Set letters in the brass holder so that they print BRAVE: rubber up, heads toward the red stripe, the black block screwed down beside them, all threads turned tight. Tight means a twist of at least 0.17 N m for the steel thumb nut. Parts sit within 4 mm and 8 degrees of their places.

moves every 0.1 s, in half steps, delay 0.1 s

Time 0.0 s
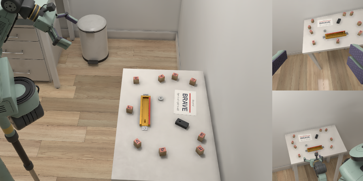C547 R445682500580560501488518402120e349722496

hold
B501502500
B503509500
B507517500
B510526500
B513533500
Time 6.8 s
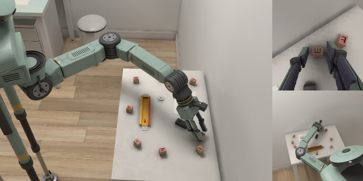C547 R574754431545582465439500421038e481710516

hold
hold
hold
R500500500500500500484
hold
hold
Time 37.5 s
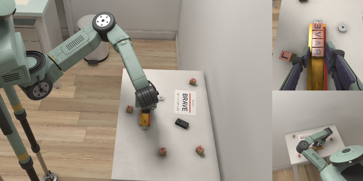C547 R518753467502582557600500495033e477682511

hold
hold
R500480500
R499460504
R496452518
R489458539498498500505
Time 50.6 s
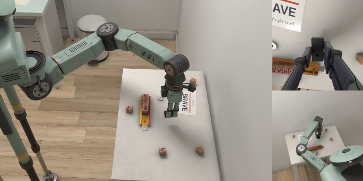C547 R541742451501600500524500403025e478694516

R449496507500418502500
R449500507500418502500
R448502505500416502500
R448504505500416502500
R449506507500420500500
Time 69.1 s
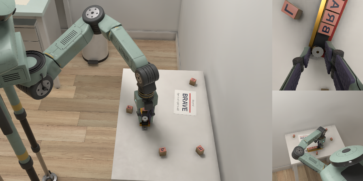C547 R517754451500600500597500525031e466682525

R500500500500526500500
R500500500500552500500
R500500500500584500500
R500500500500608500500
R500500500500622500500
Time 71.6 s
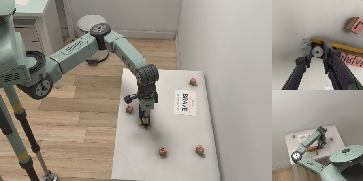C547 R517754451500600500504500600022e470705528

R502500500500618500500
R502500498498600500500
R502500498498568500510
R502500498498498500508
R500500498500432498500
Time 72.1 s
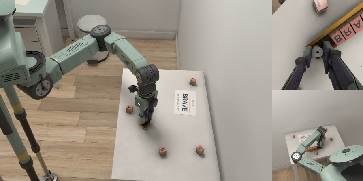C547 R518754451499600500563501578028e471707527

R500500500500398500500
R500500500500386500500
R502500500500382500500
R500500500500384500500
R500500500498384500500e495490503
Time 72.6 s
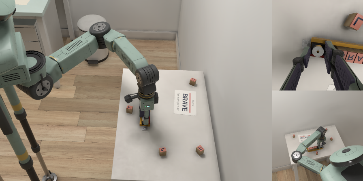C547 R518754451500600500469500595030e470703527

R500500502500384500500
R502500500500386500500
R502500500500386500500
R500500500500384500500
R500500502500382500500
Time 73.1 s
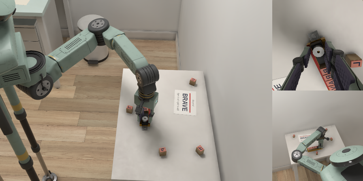C547 R518754452500600500402500521030e469698527

R500500500500384500500
R500498500500384500500
R500498500500384500500
R500500502500382500500e494478499
R500500500500382500500
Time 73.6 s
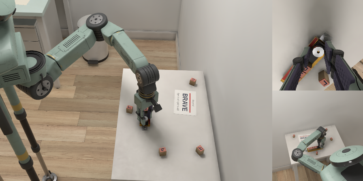C547 R518754452500600500433500425030e468691527

R498500500500384500500
R498500500500382498500
R498500502500384500500
R500498500500384500500e495474493
R500498500500382500500e498494500
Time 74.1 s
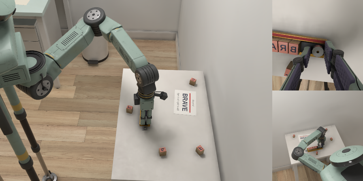C547 R518754452500600501531501405030e466684525

R500500498500384500500e502506502
R500500500500382500500
R500500500500384500500e499506504
R498500500500384500500e502508500
R500502500500390500500
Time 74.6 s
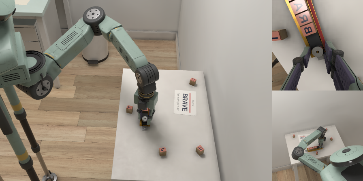C547 R517754452500600500598500480030e466685526

R500500500500400500500
R500498500500436500500
R500500500
R500500500500496500500
hold
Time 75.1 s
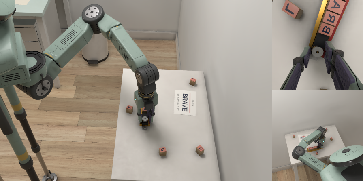C547 R517754451500600500596500528030e466681524

hold
R500500500500524500489
R500500500500550500500
R500500500500578500500
R500500500500602500500e508536510
R500500500500612500500
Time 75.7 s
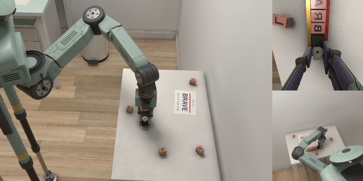C547 R517754452500600500597500477023e466685526

R500500500500616500500
R500500500500616500496
R500500500500614500500
R500500500500618500500
R500500500500618500500
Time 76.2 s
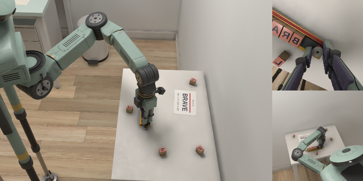C547 R518754452500600500530500404022e468692527

R500500500500616500500e505532503
R500500502500616500500
R500500502500614500500
R502500502500616500500
R502500500500616500500
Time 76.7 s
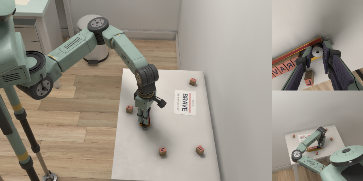C547 R518754451500600500433500426022e469699528

R502500500502614500500
R502500500502614500500
R502500500500614500500
R502500500500616500500
R502500500500616500500e504522499
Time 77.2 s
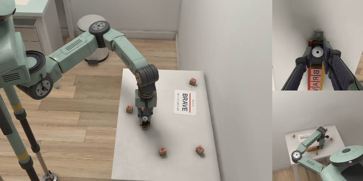C547 R517754451500600500402500521022e470703528

R502500500500614500500
R502500500500614500500
R502500500500614500500
R502500500500614500500
R502500500500614500500e498482500
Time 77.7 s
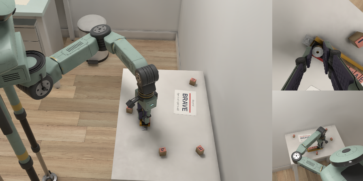C547 R517754451500600500468500595022e471708527

R502500500500614500500
R502500500500616500500
R502500498498612500500
R502500498498594500500
R502500498498560498510
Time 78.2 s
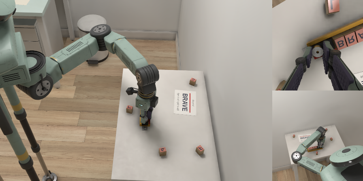C547 R517754452499600500559501581022e471707527

R502500498500496498508
R500500500500432500500
R500500500500396500500
R500500500498386500500
R500500500498382500500
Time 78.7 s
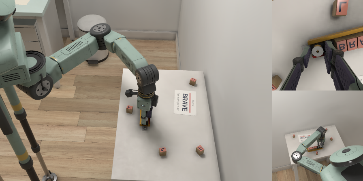C547 R518754451500600500511500599030e470705527

R500500500500382500500
R500500500500382500500
R502500500500384500500
R502500500500382500500
R500500500500382500500
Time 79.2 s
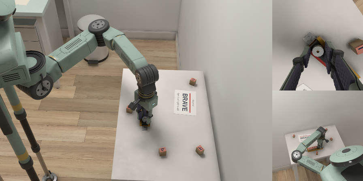C547 R518754451500600500419500559030e469699527

R500500500500382500500e496484501
R500500502498384500500
R500500502498384500500
R500498500500384500500
R500498500500382500500
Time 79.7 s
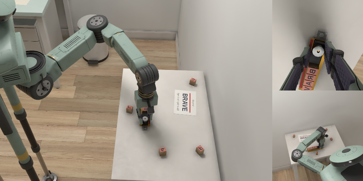C547 R518754452500600500409500459030e468694527

R500500500500384500500
R500500500500384500500
R500500500500382500500
R500500500500384500500
R498500500500382500500e495476497
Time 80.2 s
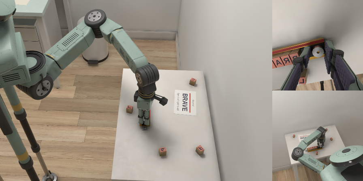C547 R518754452500600500490500400030e467686526

R498498502500384500500
R498500500500382500500e498498502
R500500500500382500500e500504502
R500500500500382500500e500500500
R500498500500382500500e500504502
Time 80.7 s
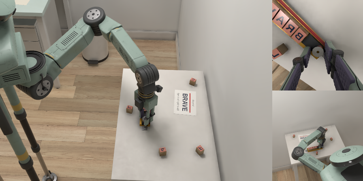C547 R518754452500600500582500442030e466684525

R498500498500384500500
R500500498500386500500e497484495
R500500500500398500500
R500500500500436500500
R500500500500474500500
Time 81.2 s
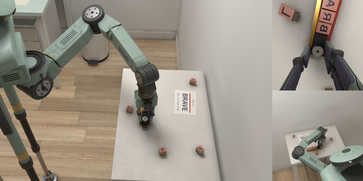C547 R517754451500600500597500526030e465680524

hold
R500500500
R500500500500504500489
R500500500500524500500
R500500500500548500500
R500500502500578500500
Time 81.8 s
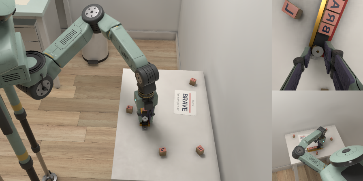C547 R517754451500600500599500517024e466682525

R500500500500602500500
R500500500500614500500
R500500500500616500496e508538508
R500500500500616500500
R500500500500614500500
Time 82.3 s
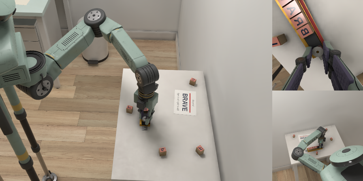C547 R518754452500600501573500432022e467690526

R500500500500616500500
R500500500500614500500
R500500500500616500500
R500500502500616500500
R502500502500614500500
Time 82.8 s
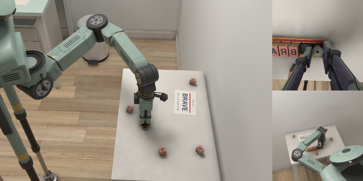C547 R518754451501600500478500402022e468696527

R502500500500614500500e506530501
R502500500502614500500
R502500500500614500500
R502500502500614500500
R502500502500614500500
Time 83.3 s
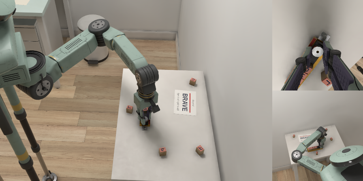C547 R518754451500600500405500469022e470702528

R502500500500614500500
R502500500500616500500
R502500500500616498500
R502500500500616498500
R502500500500616500500
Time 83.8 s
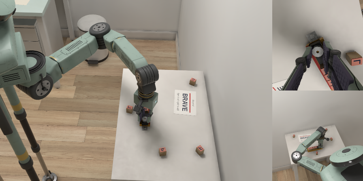C547 R517754451500600500425500566022e470706528

R502500500500614500500
R502500500500614498500e498492502
R502500500500614498500e498484500
R502500500500616500500
R502500500500612500500
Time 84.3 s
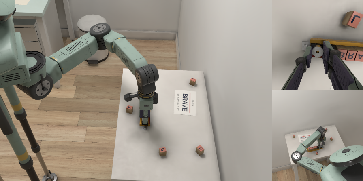C547 R517754451500600500518500598022e470706528

R502500498500592500500
R502500498498562500510
R502500498498496498508
R502500498500432498500
R500500500500396500500
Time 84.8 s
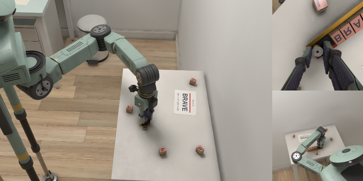C547 R518754451500600500557500582030e470706527

R500500500500384500500
R500500500500382500500
R500500500500384500500
R500500500498386500500
R502500502500382500500
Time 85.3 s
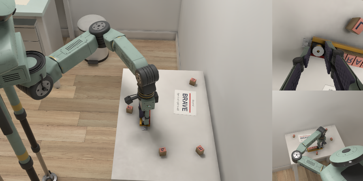C547 R518754451500600500460500592030e470701528

R500500500500382500500e498486500
R500500500500382500500
R500500500498382500500
R500500500500384500500
R500500500500384500500
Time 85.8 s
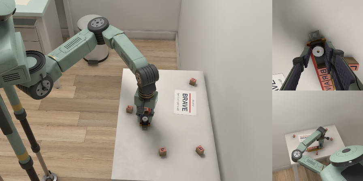C547 R518754451500600500401500511030e469696527

R500498500500382500500
R500500502500382500500
R500500502500384500500
R500500500500382500500
R500498500500382500500
